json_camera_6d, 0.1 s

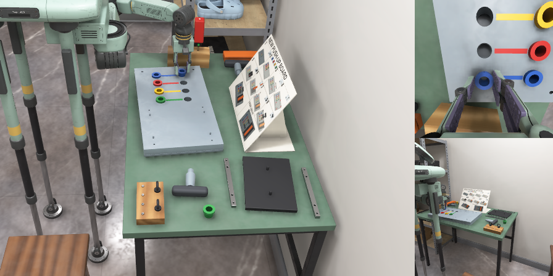R -108 -298 2096, -6 76 65, -98 7 -17, 36. Base. Camera 1197, 6 -76 -64
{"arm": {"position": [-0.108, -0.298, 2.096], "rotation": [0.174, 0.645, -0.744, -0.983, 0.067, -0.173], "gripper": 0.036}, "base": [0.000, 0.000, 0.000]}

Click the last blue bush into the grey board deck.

{"arm": {"position": [-0.109, -0.288, 2.104], "rotation": [0.174, 0.644, -0.745, -0.983, 0.066, -0.172], "gripper": 0.024}, "base": [0.000, 0.000, 0.000]}
